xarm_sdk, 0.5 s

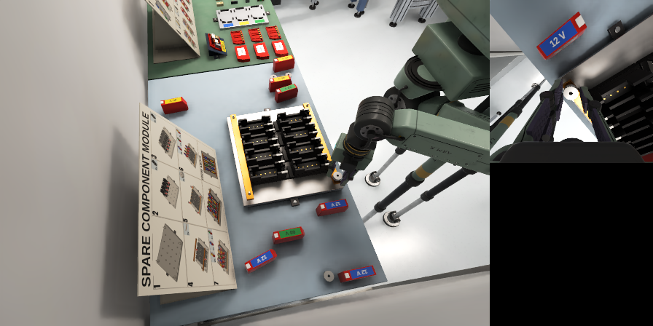R 494 168 927, 0 0 -100, 82 -58 0, 30. Base. Camera 805 451 1596, -8 -48 -87, -98 19 -2
arm.set_servo_cartesian([493.7, 168.3, 927.2, -179.9, 0.0, 54.7])
arm.set_gripper_position(210)
base.move(0.0, 0.0, 0.0)

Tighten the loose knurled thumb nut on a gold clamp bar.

arm.set_servo_cartesian([493.3, 168.3, 927.4, -179.8, 0.0, 122.3])
